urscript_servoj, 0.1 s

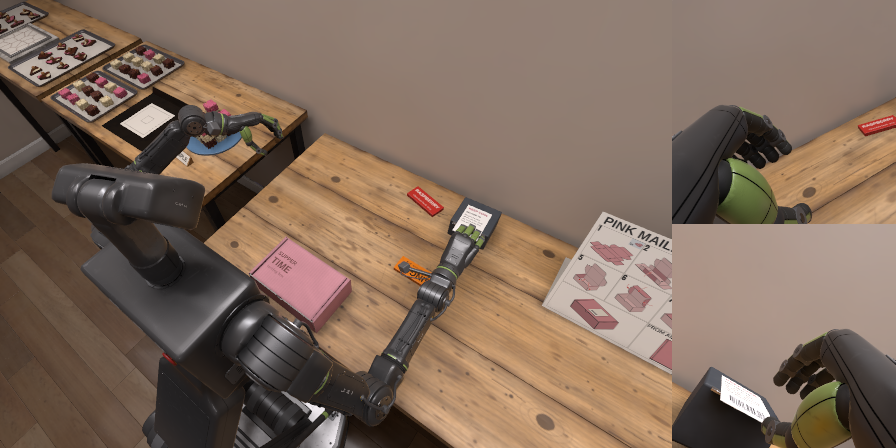R joints 12 22 -5 83 12 -1 12, 635 -312 911, 83 4 -56, 56 0 83, 31, tips 15 24 124, 21 70 126, 4 70 125, -13 70 122, -28 73 109. L joints 24 59 -6 115 75 -58 23, 501 263 1087, 24 -47 -85, -92 16 -35, 50, tips 15 -14 124, 21 -79 125, 4 -80 125, -13 -80 121, -28 -82 109. Torso joints 457. Base. Camera -40 -463 1842, 44 41 -80, 61 -79 -8
servoj([0.2113, 0.3885, -0.0859, 1.4572, 0.2140, -0.0246, 0.2024]) # right
rq_move(173) # right
set_thumb([0.015, 0.024, 0.124]) # right
set_index([0.021, 0.070, 0.126]) # right
set_middle([0.004, 0.070, 0.125]) # right
set_ring([-0.013, 0.070, 0.122]) # right
set_little([-0.028, 0.073, 0.109]) # right
servoj([0.4219, 1.0289, -0.1059, 2.0097, 1.3030, -1.0075, 0.3950]) # left
rq_move(121) # left
set_thumb([0.015, -0.014, 0.124]) # left
set_index([0.021, -0.079, 0.125]) # left
set_middle([0.004, -0.080, 0.125]) # left
set_ring([-0.013, -0.080, 0.121]) # left
set_little([-0.028, -0.082, 0.109]) # left
set_torso([0.457])
set_base([0.000, 0.000, 0.0000])

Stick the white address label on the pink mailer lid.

servoj([0.2885, 0.3620, -0.1328, 1.2842, 0.2064, 0.0742, 0.1957]) # right
rq_move(172) # right
set_index([0.021, 0.070, 0.125]) # right
set_little([-0.028, 0.072, 0.109]) # right
servoj([0.4246, 1.0271, -0.1086, 2.0068, 1.3024, -1.0081, 0.3935]) # left
rq_move(122) # left
set_middle([0.004, -0.079, 0.125]) # left
set_ring([-0.013, -0.080, 0.122]) # left
set_little([-0.028, -0.081, 0.109]) # left
set_base([0.000, 0.000, 0.0001])
